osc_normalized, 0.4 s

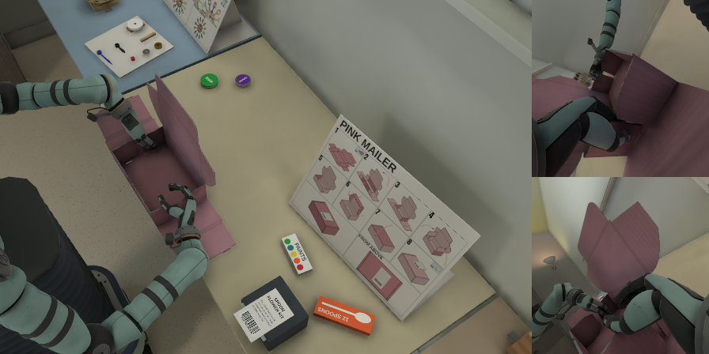R 458 -100 83, -31 95 -1, 94 31 12, 24, tips 15 21 104, 18 59 105, 4 57 105. L 495 110 35, 34 -6 -94, -5 99 -9, 0, tips 13 -34 103, 18 -43 105, 3 -44 105. Base. Camera 289 -825 1207, 30 47 -83, 84 -54 0

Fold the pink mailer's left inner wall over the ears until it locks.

[0.030, 0.000, -0.025, -0.005, 0.073, 0.000, 1.00, 0.014, 0.147, -0.053, -0.006, -0.095, -0.029, 0.003, -0.052, -0.018, 0.001, 0.003, -0.002, 0.000, 0.000, 0.000, 1.00, 0.000, 0.000, 0.000, 0.000, 0.000, 0.000, 0.000, 0.000, 0.000, 0.000, 0.000, 0.000]
